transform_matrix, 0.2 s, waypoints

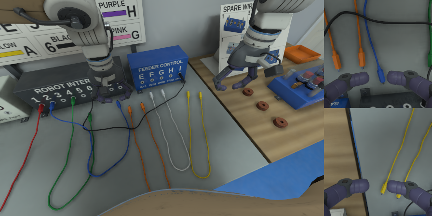R 349 -273 135, 0 0 -100, 0 100 0, 22, tips 0 -20 130, 0 19 130. L 415 96 76, 0 4 -100, -11 99 4, 22, tips 0 20 130, 0 -19 131. Base. Camera 109 -14 414, 59 -11 -80, -18 -98 0
right matrix: -1.000 -0.004 0.001 0.349 -0.004 1.000 -0.004 -0.273 -0.001 -0.004 -1.000 0.135; gripper: 0.022; thumb: 0.000 -0.020 0.130; index: 0.000 0.019 0.130
left matrix: -0.994 -0.113 -0.004 0.415 -0.113 0.993 0.040 0.096 -0.001 0.040 -0.999 0.076; gripper: 0.022; thumb: 0.000 0.020 0.130; index: 0.000 -0.019 0.131
base: 0.000 0.000 0.000

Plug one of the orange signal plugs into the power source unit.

right matrix: -1.000 0.008 0.008 0.349 0.008 1.000 0.002 -0.273 -0.008 0.002 -1.000 0.135; index: 0.000 0.020 0.131
left matrix: -0.994 -0.106 0.001 0.411 -0.106 0.994 0.003 0.062 -0.002 0.003 -1.000 0.052; index: 0.000 -0.020 0.131
base: 0.000 0.000 -0.001
